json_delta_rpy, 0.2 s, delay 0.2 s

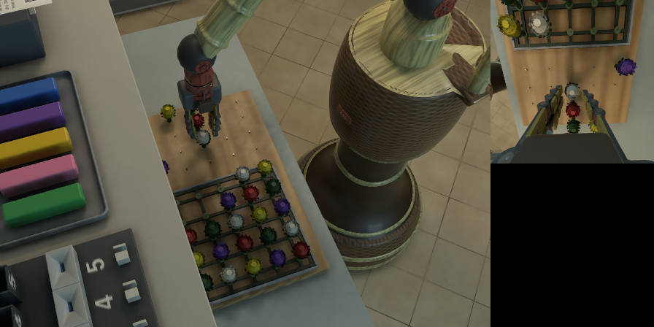R 605 -85 109, 0 0 -100, 98 -18 0, 42. Camera 941 637 1272, -28 -43 -86, -86 51 2

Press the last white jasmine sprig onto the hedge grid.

{"arm": {"position": {"x": -0.3, "y": -0.4, "z": -5.5}, "grip": 0.35}}
